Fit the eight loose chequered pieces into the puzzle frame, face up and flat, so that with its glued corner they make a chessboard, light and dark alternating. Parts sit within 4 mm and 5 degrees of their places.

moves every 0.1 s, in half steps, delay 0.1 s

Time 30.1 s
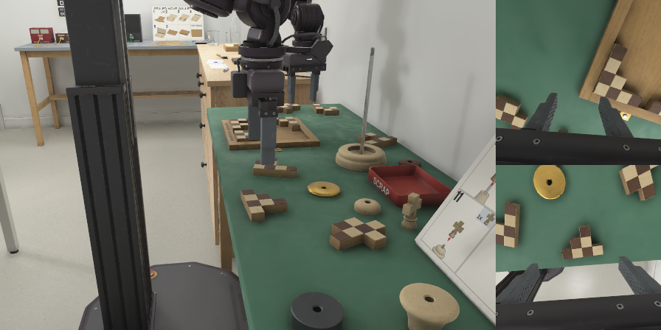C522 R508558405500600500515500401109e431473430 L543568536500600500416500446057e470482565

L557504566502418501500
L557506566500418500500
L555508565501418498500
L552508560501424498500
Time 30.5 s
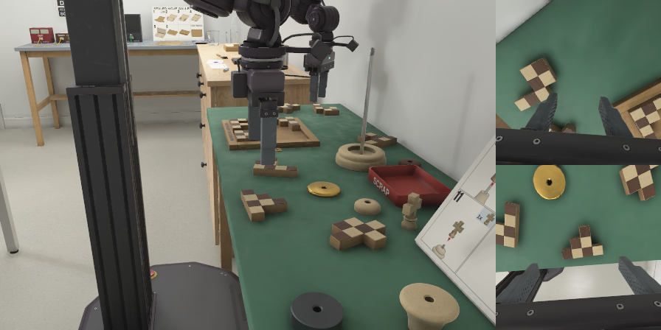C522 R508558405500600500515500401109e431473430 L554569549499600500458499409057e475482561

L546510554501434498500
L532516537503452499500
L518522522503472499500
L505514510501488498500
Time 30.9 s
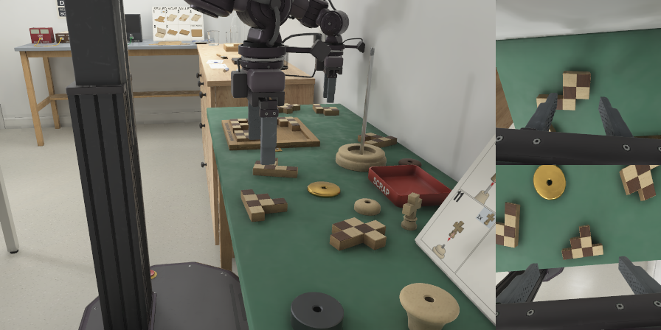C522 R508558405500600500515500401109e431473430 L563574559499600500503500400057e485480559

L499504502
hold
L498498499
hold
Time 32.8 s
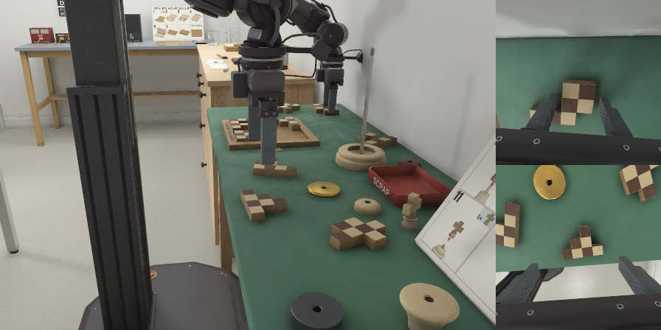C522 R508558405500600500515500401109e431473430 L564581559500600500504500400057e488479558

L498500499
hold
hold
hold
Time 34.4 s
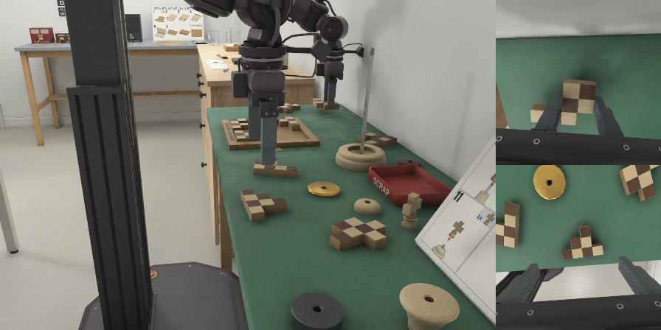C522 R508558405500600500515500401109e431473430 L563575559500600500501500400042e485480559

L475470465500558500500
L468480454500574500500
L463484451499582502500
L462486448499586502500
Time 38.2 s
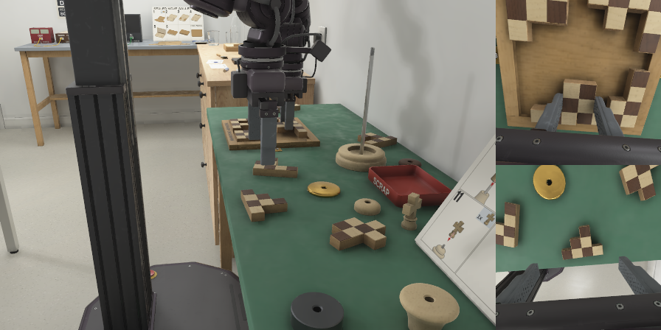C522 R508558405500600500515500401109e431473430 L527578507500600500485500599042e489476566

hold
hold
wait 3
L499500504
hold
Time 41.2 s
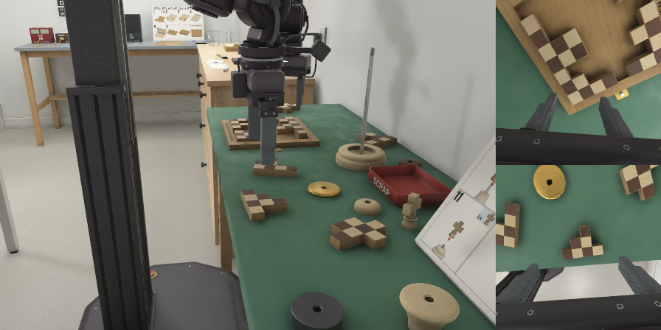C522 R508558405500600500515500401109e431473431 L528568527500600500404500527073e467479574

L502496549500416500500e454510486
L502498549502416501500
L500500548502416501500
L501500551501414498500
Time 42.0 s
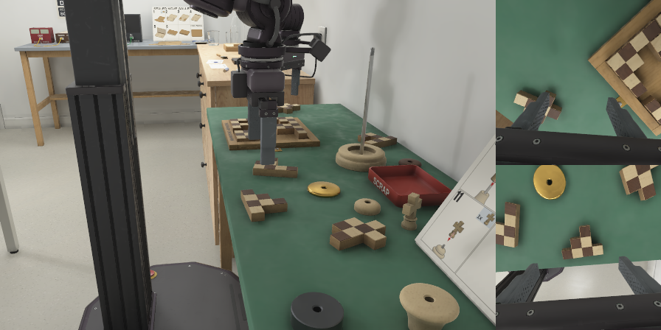C522 R508558405500600500515500401109e431473430 L530568549500600500450500414079e452483564

L502506549502416501500
L502508549500416500500
L502508547501420498500
L501512542503428499500
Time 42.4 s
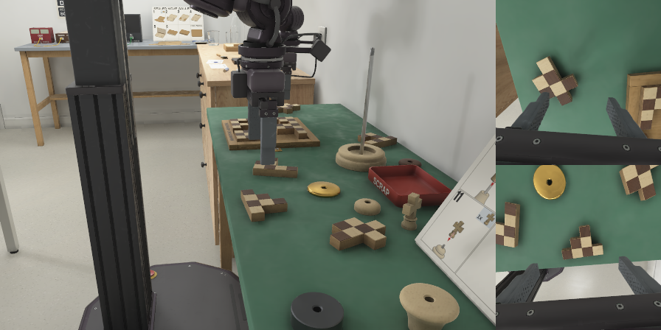C522 R508558405500600500515500401109e431473430 L530570560499600499513500401079e450485557

L501518532502446501500
L500522519500466500500
L500514508501484498500
hold
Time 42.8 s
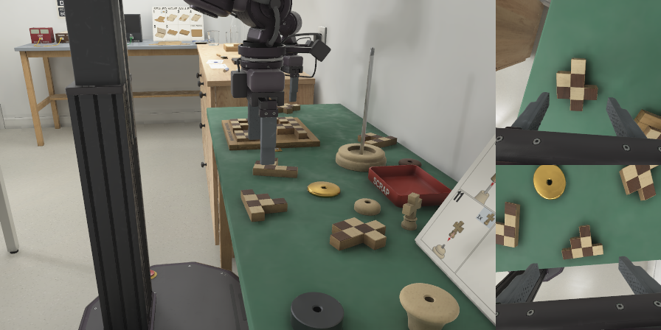C522 R508558405500600500515500401109e431473430 L531574566499600500547500412079e451485555

hold
hold
hold
L500500500
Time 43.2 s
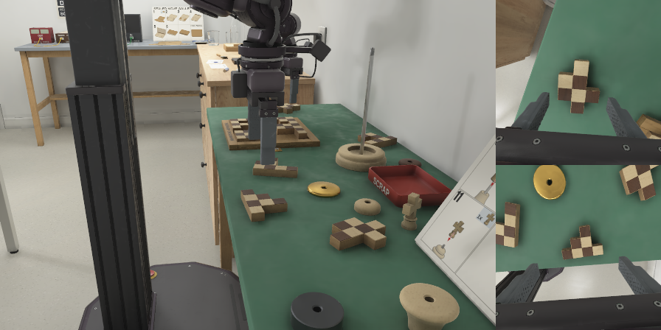C522 R508558405500600500515500401109e431473430 L531574566500600500548500412079e450485555

L500506500
L500518500
L500526500
L500526500
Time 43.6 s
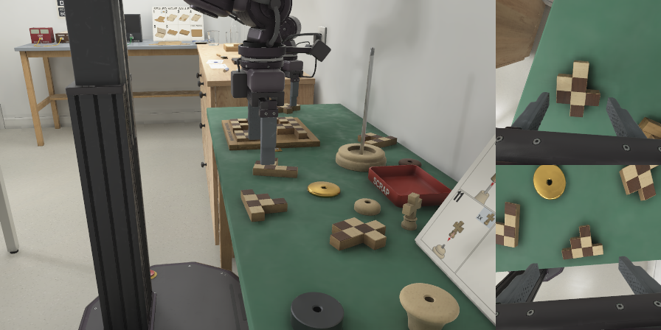C522 R508558405500600500515500401109e431473430 L531577566499600500548500412079e451485556

L500520500
hold
hold
L498498499500500500473
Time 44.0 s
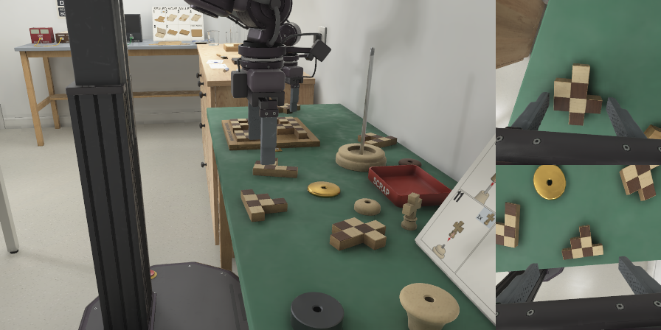C522 R508558405500600500515500401109e431473430 L531581566500600500547500412079e453485557

hold
L498500499
hold
hold
hold
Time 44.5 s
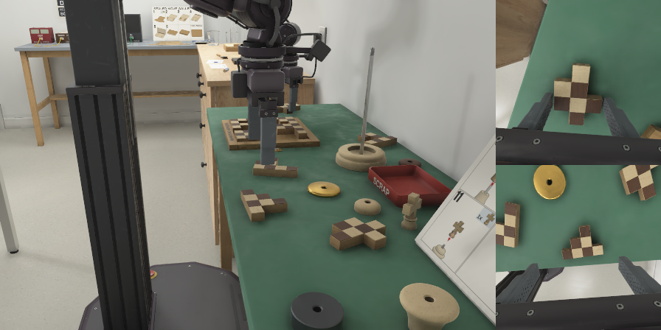C522 R508558405500600500515500401109e431473430 L531581566499600500548500412065e453485557

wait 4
L499498497
hold
hold
hold
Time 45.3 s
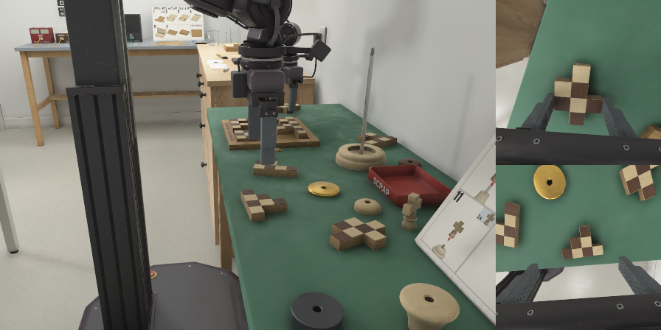C522 R508558405500600500515500401109e431473430 L531581566499600500548500412064e453485557

L498478499
L497458495
L494454479501502498500
L490456459501506498500
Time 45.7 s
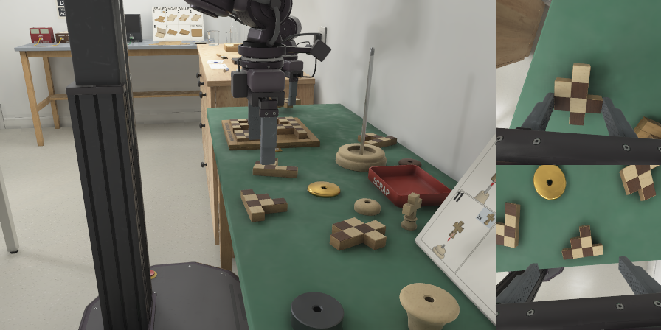C522 R508558405500600500515500401109e431473430 L531574564500600500547500412064e449485554

L482464430500510500500
L477474405500514500500
L475482392500514500500
L474484387500514500500
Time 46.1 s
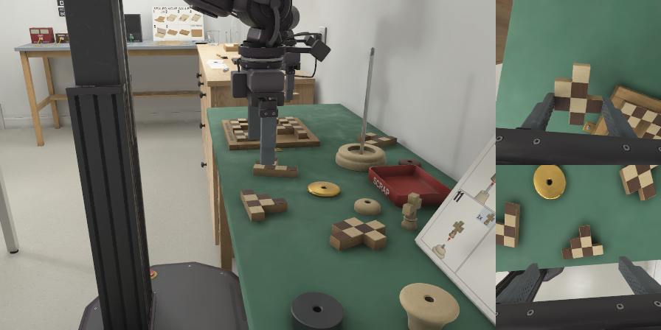C522 R508558405500600500515500401109e431473430 L526568545500600501539500408064e442484552

L474486387498516499500
L472490387498516499500
L473494385500516500500
L473498385500516500500
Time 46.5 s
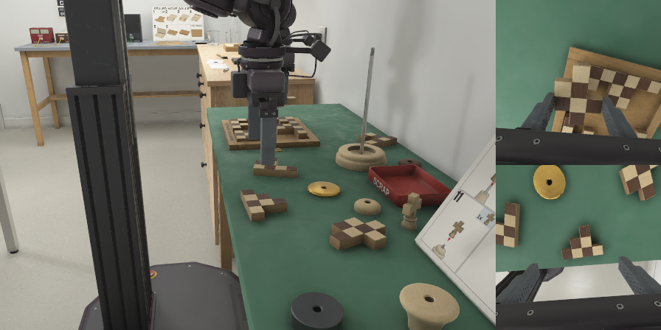C522 R508558405500600500515500401109e431473430 L521565520501600501527500404064e442484555

L472502387498516499500
L473506391497514501500
L478510409500512500500
L483518434500510500500
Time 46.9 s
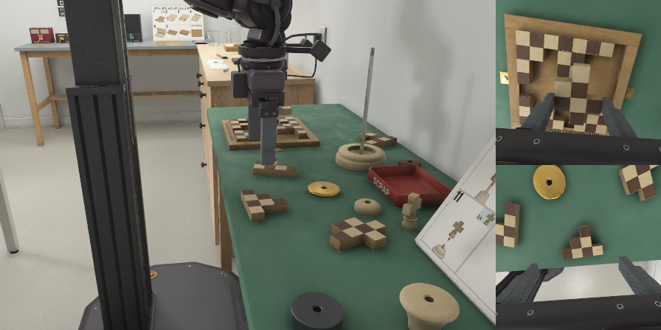C522 R508558405500600500515500401109e431473430 L516567496500600501517501401064e450486553

L490530464
L496536486498502499500e521502494
L499522497
L497506503
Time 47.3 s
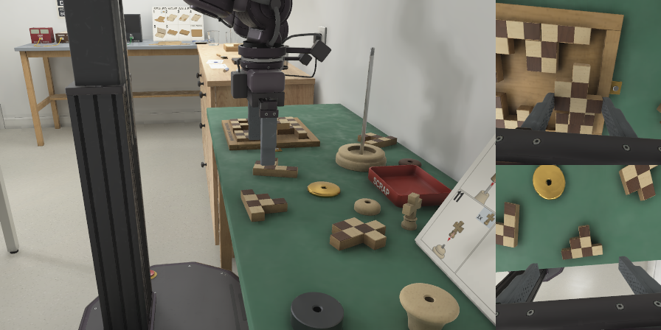C522 R508558405500600500515500401109e431473430 L515573491500600500514500401064e455486551

hold
hold
hold
L500500500
L501504503
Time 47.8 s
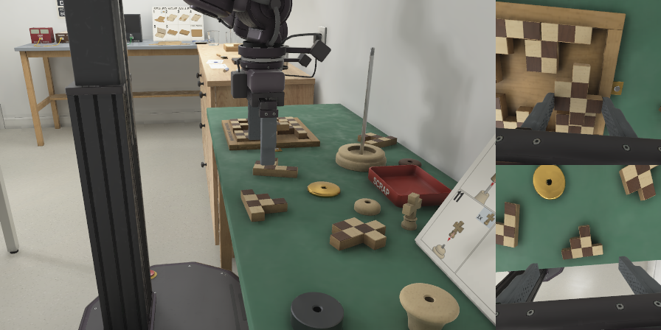C522 R508558405500600500515500401109e431473430 L514573491500600500514500401064e455486551

L501506503
L499506502
L499508502
L497508501
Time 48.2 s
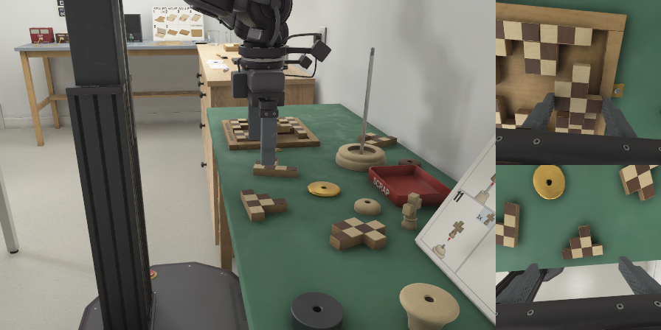C522 R508558405500600500515500401109e431473430 L515575491500600500514500401064e455486551

L498508499
L498508499
L497508501
L497508501
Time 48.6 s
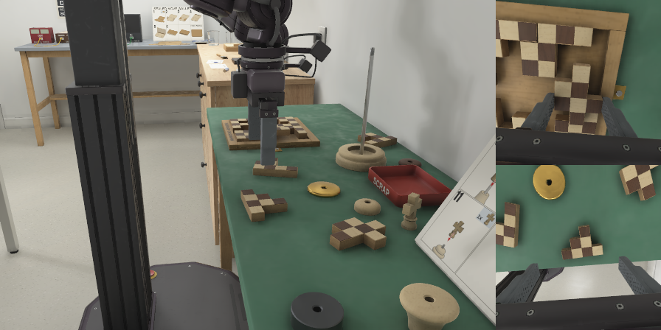C522 R508558405500600500515500401109e431473430 L515577491500600500514500401064e456486550

L497508501
L497510501
hold
L500502500
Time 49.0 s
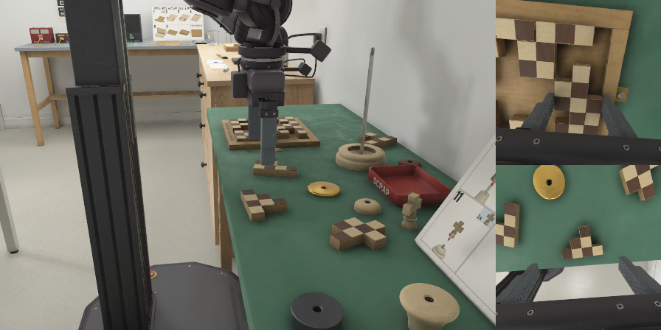C522 R508558405500600500515500401109e431473430 L515579492500600500514500401064e457486550

hold
hold
L499500502500500500510
L499500502500500500509
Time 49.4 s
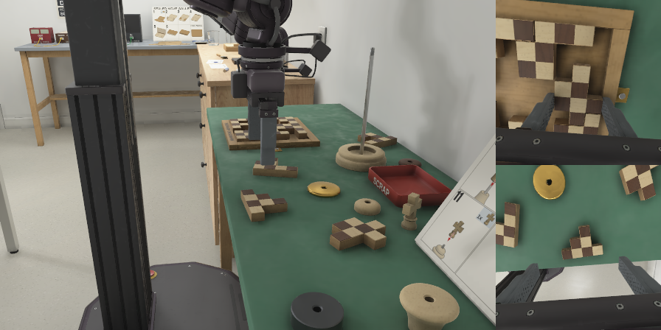C522 R508558405500600500515500401109e431473430 L515579492500600500514500401064e457486549

hold
hold
hold
hold
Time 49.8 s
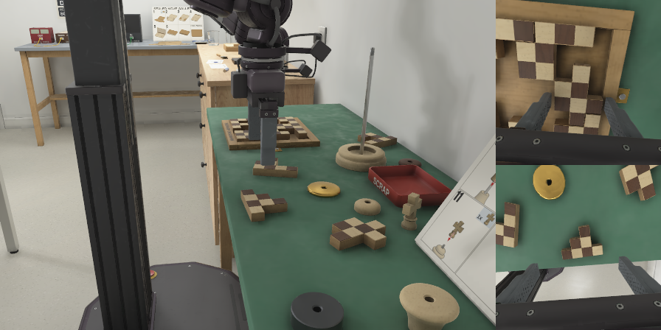C522 R508558405500600500515500401109e431473430 L515579492500600500514500401073e457486549

hold
L498498499
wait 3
R494514498500498500491 L497478501
R489532495500496500500 L497456503
R486550491500492500500 L498450514
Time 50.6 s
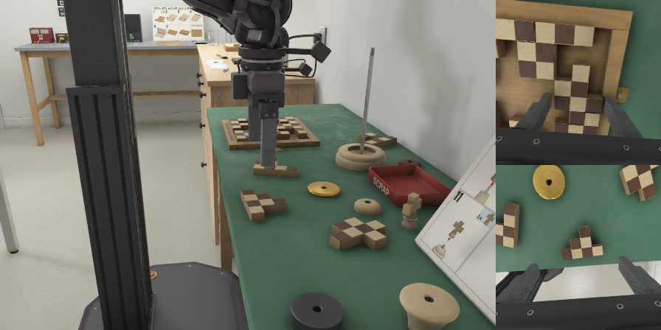C522 R507561405500600500516500401109e431472427 L515576492500600500514500401073e455486551

R484562491501492498500 L499454529
R487556494501494498500 L502472559
R492538498 L505490592
R497518501 L505500613
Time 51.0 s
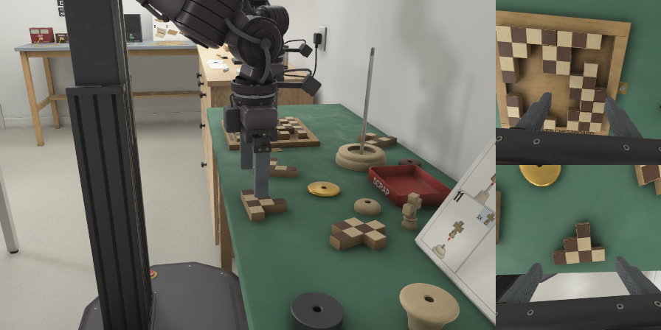C522 R505573403500600501521501402100e432472420 L515568501500600500514500401073e447485556

R499504502498500499500 L506504621
L506506623e467490519
L506508621e478492516
L507514619
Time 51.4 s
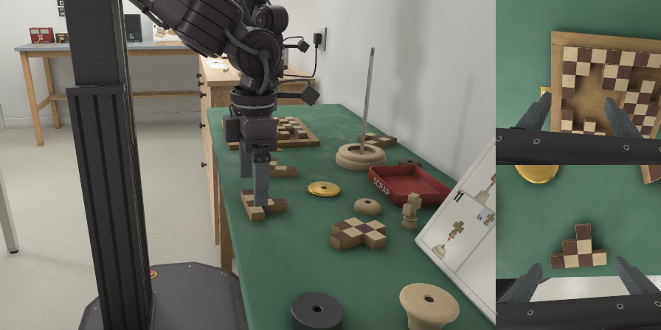C522 R505574403500600500521500402100e432472419 L517569528500600500514500401073e440482560

L505518619
L507522619
L506524617
L507526613
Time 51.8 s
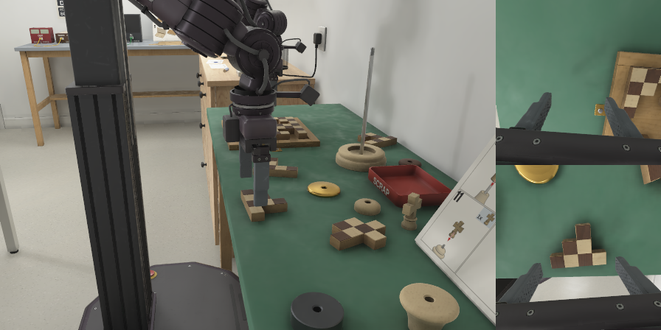C522 R505574403500600500521500402100e432472419 L518573551500600500514500401073e440482562

L505524604
L504510581
L502488553
L502452526e494496505
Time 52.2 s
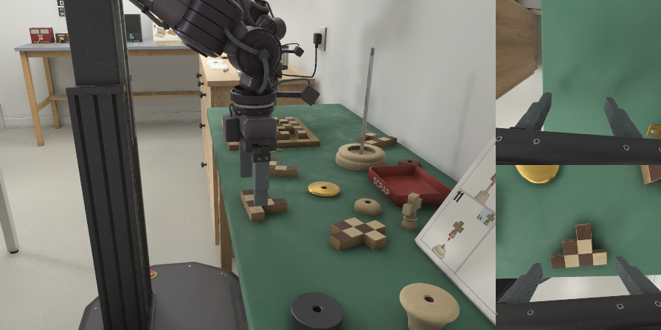C522 R505574403500600500521500402100e432472419 L520577575500600500514500401073e445481568

L500418506e487502488
R496500499 L498398499e495512463
L499394497e519526426
L500416500e542530404
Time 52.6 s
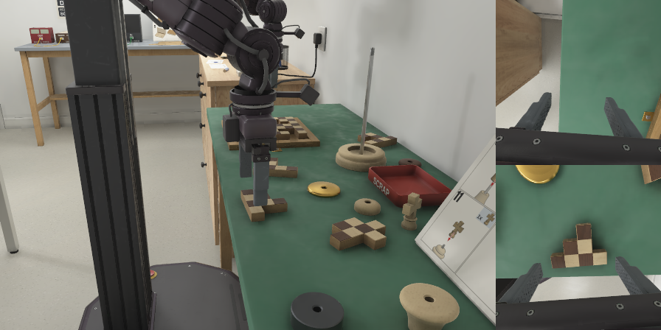C522 R504574403500600500521500402100e432472419 L520562577501600500514500401073e443482564

L502444501500500500500e556526379
L498470499e545514403
L493492496
hold
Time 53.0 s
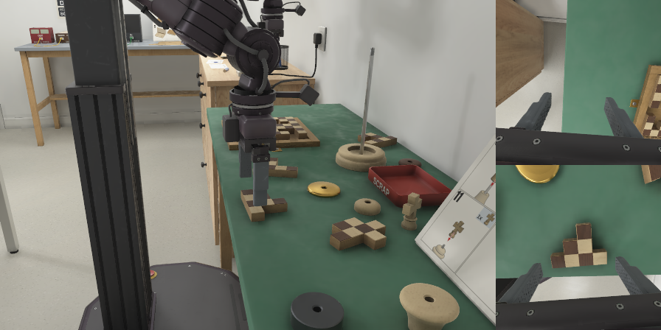C522 R505575403500600500521500402100e432472419 L521548577501600500514499401073e452487542

hold
L498498499
hold
R501500498
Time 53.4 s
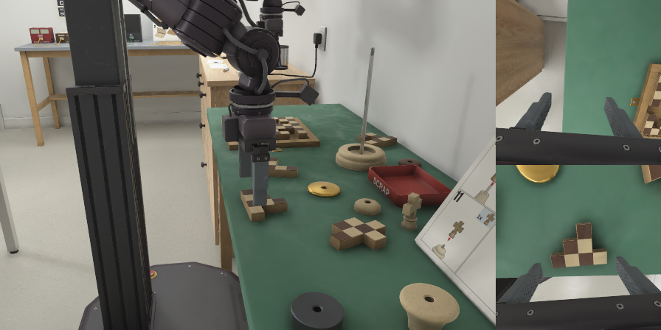C522 R504574403500600500521500402100e432472419 L520548577501600500514500401073e452487542

R501502498
hold
hold
R498510499
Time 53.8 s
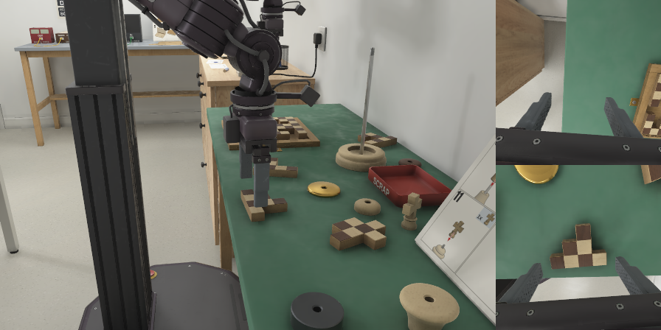C522 R505575403500600500521500402100e432472419 L520548577501600500514500401073e452487542

R498520499500498500500
R498524499
R498524499
R498514499
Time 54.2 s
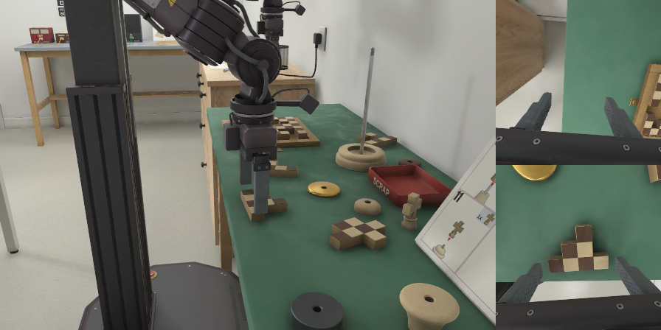C522 R505578403500600500521500402100e433473418 L520548577501600500514500401073e452487542

hold
hold
R497500501500500500473
hold
hold
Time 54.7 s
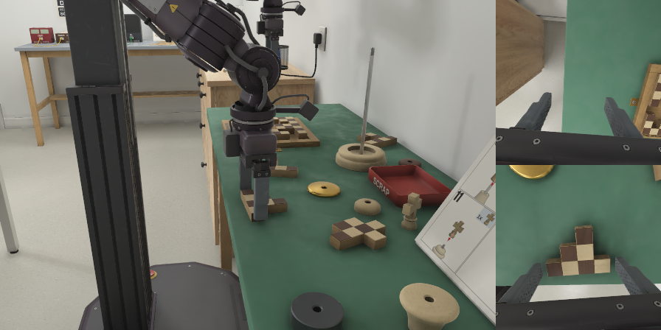C522 R505580403500600500521500402100e434473417 L520548577501600500514500401073e452487542

R498500499
hold
R498500499
hold
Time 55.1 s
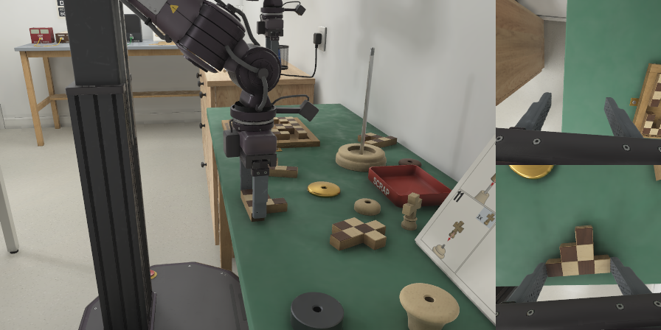C522 R505581403500600500521500402086e434473417 L520548577501600500514500401073e452487542

hold
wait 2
R498478499
R499458504502498501500
R500454521502484501500
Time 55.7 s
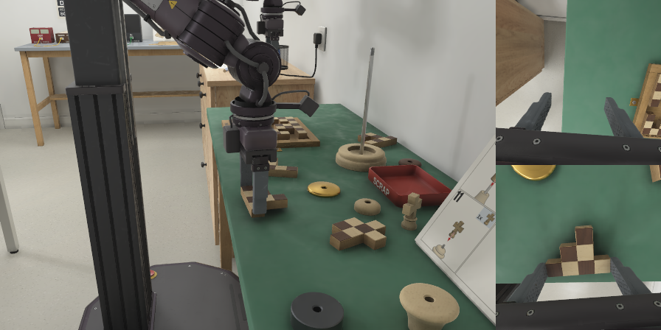C522 R505576403500600500522500402086e433473418 L520548577501600500514500401073e452487542

R501460544500466500500
R503472572501444498500
R504482595501424498500
R504486608500414500500
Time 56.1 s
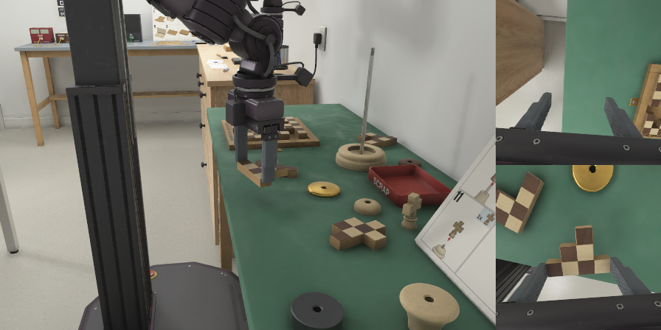C522 R506569419500600500560500420086e430468409 L520548577501600500514500401073e452487542

R505486613502412501500
R504486614502412501500
R502488616502412501500
R502490614500412500500
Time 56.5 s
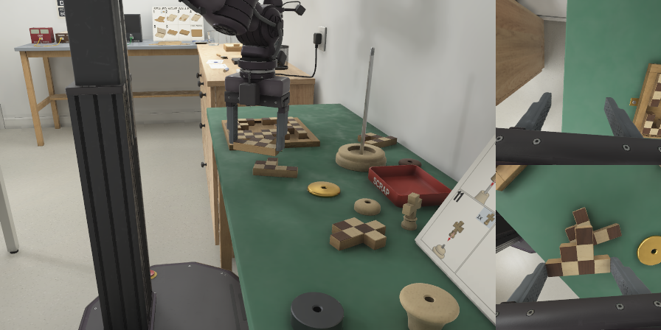C522 R507567440499600500594501467086e439469397 L520548577501600500514500401073e452487542

R503492612500414500500
R503494612502412501500
R502494614502412501500
R502496614502414501500
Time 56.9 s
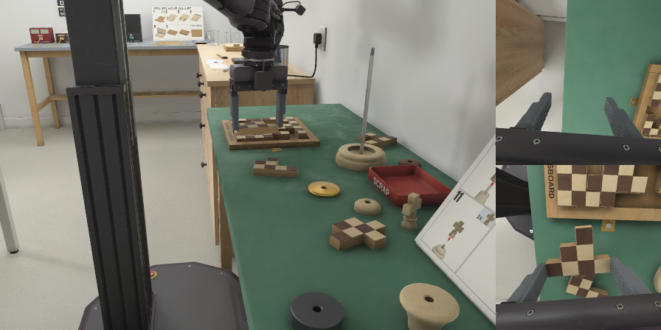C522 R508566465499600500594501534086e460477395 L520548577501600500514500401073e452487541

R504498614502414501500
R504500614500412500500
R505500613500412500500
R505502613502412501500
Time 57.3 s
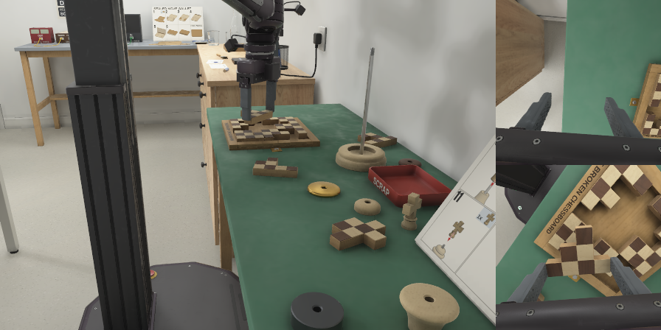C522 R509566494500600499544501590086e482485415 L520548577501600500514500401073e452487541

R502504607502416501500
R502508589502430501500
R502514568502446501500
R501528538502470501500e525490548
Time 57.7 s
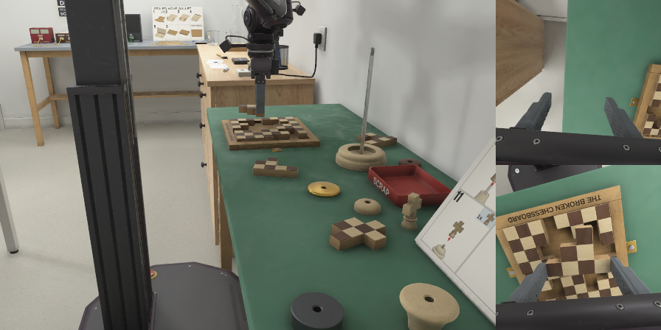C522 R510568514500600499491501600086e495484435 L520548577501600500514500401073e452487541

R500536515500488500500
R498524499
R499506497
hold
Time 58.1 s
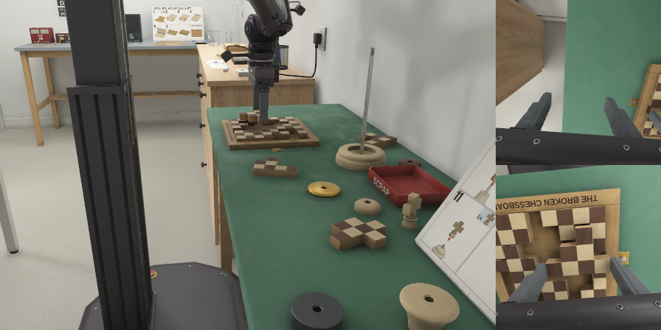C522 R510574516500600499485501599086e497483438 L520548577501600500514500401073e452486542

hold
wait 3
R497498497
hold
R499498497
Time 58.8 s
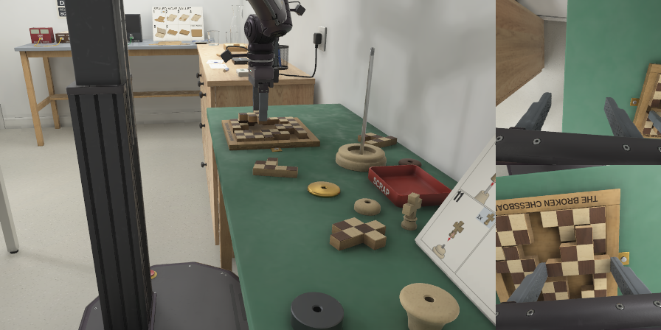C522 R510574516500600499485501599086e497483438 L520548577501600500514500401073e452487542

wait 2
R499500497503500499500
R499502496504500499500
R501506496504498499500
R501508498
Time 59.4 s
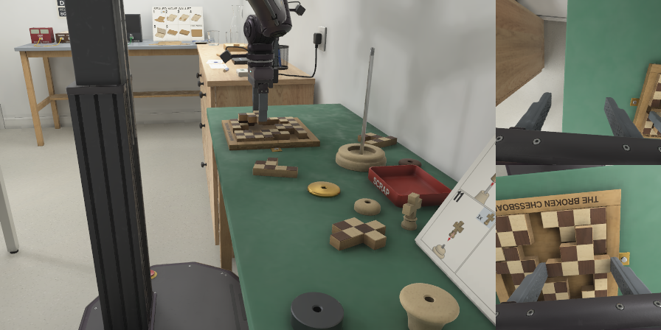C522 R510574516500600501485499599086e497483437 L520548577501600500514500401073e452487542

R499510497
R498510499
R499508497
R499508497
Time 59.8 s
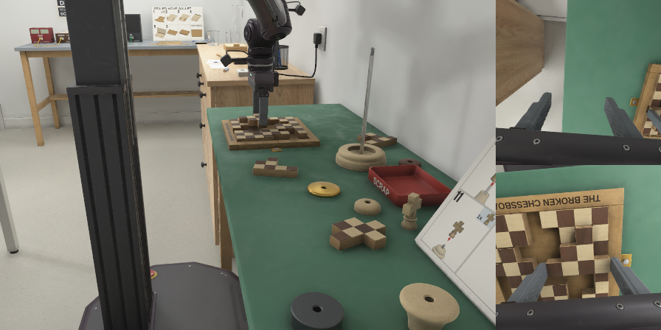C522 R510577516500600501484499599086e498483438 L520548577501600500514500401073e452487542

R501510498
R500510500
R498506499
hold
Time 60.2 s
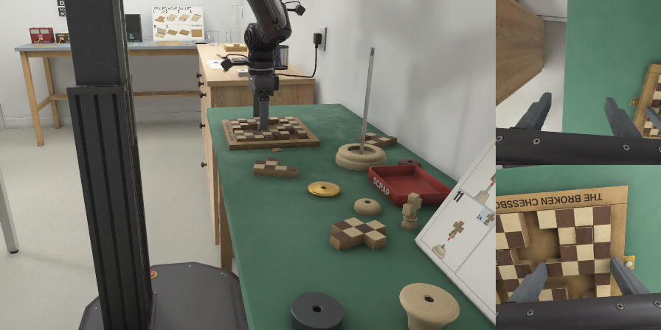C522 R510579516500600501484499599086e498483439 L520548577501600500514500401073e452487542

hold
R499500497500502500510
R499500497500500500509
R499500497500500500500
